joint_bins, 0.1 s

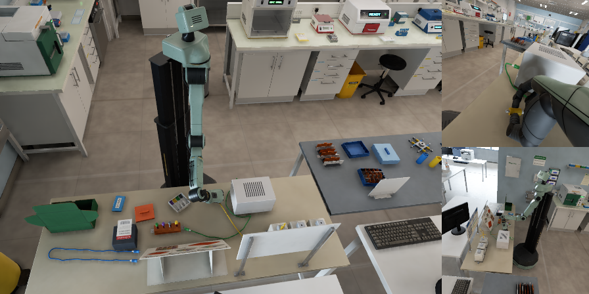R joints 52 16 69 36 -106 -88, 395 -224 23, -24 23 -94, 70 72 0, 1, tips 23 40 128, 30 68 130, 8 53 80, -13 49 72. Torso joints 820. Base. Camera 893 -1016 1571, -34 56 -75, 82 58 6

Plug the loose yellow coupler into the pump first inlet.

128 126 144 132 129 150 0 127 129 128 128 127 127 128 128 127 128 128 127 128 128 128 128
